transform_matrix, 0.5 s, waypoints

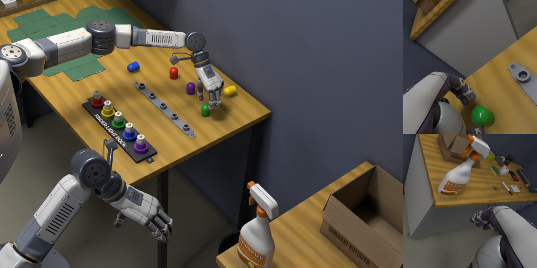R 565 -268 306, 0 0 -100, 100 0 0, 96, tips 15 -12 123, 21 106 124, 4 106 125, -13 107 122, -28 104 102. L 640 500 58, 0 0 -100, -71 70 0, 44, tips 15 -17 124, 23 -76 126, 6 -76 125, -10 -40 66, -21 -39 59. Base. Camera 747 -1085 1393, -5 73 -69, 99 12 5
right matrix: 0.000 1.000 0.000 0.565 1.000 0.000 0.000 -0.268 0.000 0.000 -1.000 0.306; gripper: 0.096; thumb: 0.015 -0.012 0.123; index: 0.021 0.106 0.124; middle: 0.004 0.106 0.125; ring: -0.013 0.107 0.122; little: -0.028 0.104 0.102
left matrix: -0.705 -0.709 0.000 0.640 -0.709 0.705 0.003 0.500 -0.002 0.002 -1.000 0.058; gripper: 0.044; thumb: 0.015 -0.017 0.124; index: 0.023 -0.076 0.126; middle: 0.006 -0.076 0.125; ring: -0.010 -0.040 0.066; little: -0.021 -0.039 0.059
base: 0.000 0.000 0.000

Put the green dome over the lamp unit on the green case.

right matrix: 0.000 1.000 0.000 0.565 1.000 0.000 0.000 -0.268 0.000 0.000 -1.000 0.307
left matrix: -0.706 -0.708 0.000 0.641 -0.708 0.706 0.005 0.500 -0.004 0.003 -1.000 0.023; gripper: 0.030; thumb: 0.015 -0.024 0.124; index: 0.023 -0.066 0.126; middle: 0.006 -0.069 0.126; ring: -0.010 -0.040 0.065; little: -0.022 -0.039 0.059
